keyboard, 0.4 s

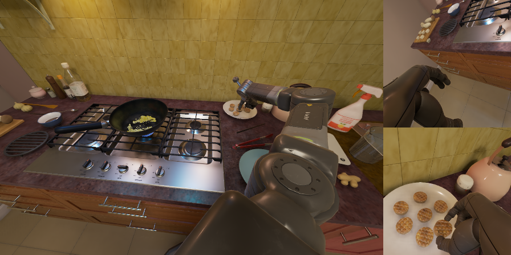R 327 490 735, -14 95 28, 90 0 44, 18, tips 15 24 124, 15 70 126, 7 44 70, -10 41 62, -22 40 56. L -485 345 -21, 0 100 0, 72 0 -70, 68, tips 15 -5 125, 24 -88 125, 7 -89 126, -10 -41 66, -22 -39 59. Base. Head -46 42. Camera 569, 0 67 74, 100 0 0

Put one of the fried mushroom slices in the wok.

R> a22 r9 s8 q2 x14
